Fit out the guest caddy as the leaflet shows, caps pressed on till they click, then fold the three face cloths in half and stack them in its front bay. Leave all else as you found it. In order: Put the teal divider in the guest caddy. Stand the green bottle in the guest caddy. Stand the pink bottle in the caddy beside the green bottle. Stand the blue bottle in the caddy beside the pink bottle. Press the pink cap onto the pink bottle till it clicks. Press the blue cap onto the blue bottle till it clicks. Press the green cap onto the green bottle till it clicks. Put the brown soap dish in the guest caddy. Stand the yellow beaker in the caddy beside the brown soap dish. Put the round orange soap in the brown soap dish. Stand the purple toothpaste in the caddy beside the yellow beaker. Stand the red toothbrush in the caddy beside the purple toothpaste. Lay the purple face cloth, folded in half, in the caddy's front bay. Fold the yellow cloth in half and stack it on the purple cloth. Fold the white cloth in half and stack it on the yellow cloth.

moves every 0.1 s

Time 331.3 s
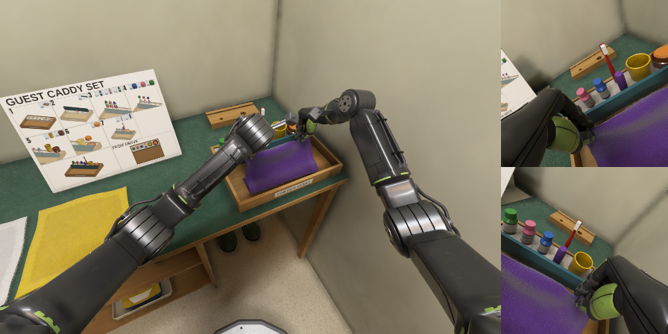C548 R542621389484599502458492591000t514537625i523550626m503550625r488547622l473549609e577596297 L501619371509599513542508410001t515464625i521449626m505448626r487453622l472451610e450601297 E500548

R499481500503500501500 L498482500503500501500
R498482501502500501500 L498482500503499501500
R498483500502500501500 L499482500502499501500e500491507
R498485500502499501500 L499485500502500501500
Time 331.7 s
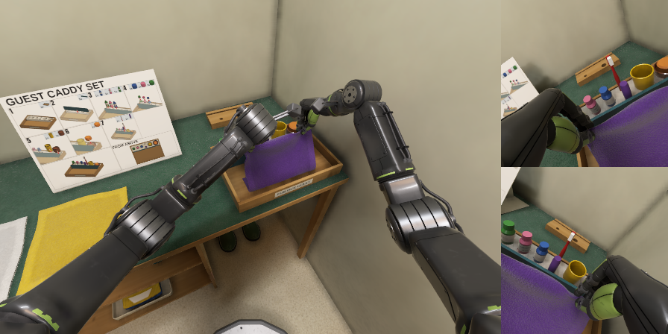C548 R542614390483598505458488590000t514537625i523550626m503550625r488547622l473549609e578594298 L501612372507598517542512410001t515464625i521449626m505448626r487453622l472451610e450598300 E500548

R499488500 L498488500
R499492499501500500500
hold
hold
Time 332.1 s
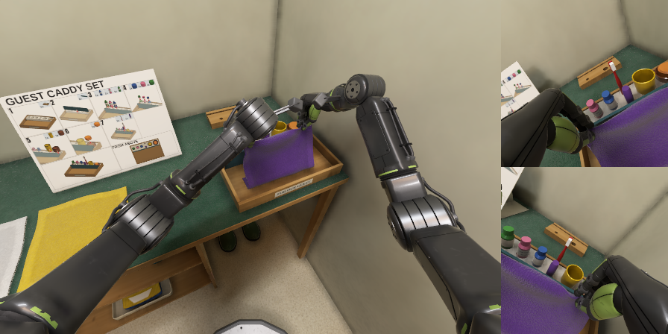C548 R542610390482598507458486590000t514537625i523550626m503550625r488547622l473549609e578594299 L501609372507598518542513410001t515464625i521449626m505448626r487453622l472451610e450597301 E500548

hold
hold
hold
hold
